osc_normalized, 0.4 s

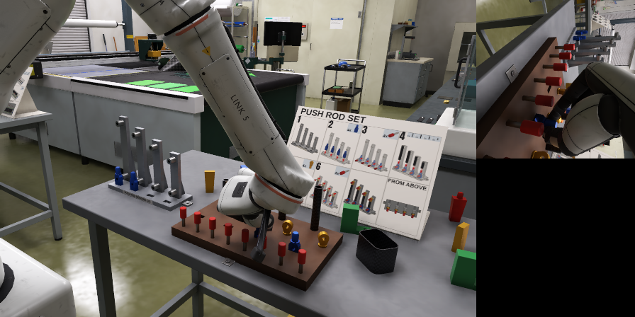R 602 -174 41, 72 0 -69, 0 100 0, 1, tips 22 48 176, 23 80 178, 9 61 101, -14 57 90, -30 56 81. Base. Camera -54 -539 462, 79 51 -33, 55 -83 2

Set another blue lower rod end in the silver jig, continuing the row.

[0.000, 0.001, 0.043, 0.000, 0.000, 0.000, 1.00, 0.000, 0.000, 0.000, 0.000, 0.000, 0.000, 0.001, 0.006, -0.040, 0.001, 0.008, -0.040, -0.001, 0.009, -0.030, 0.000, 0.000, 0.000]
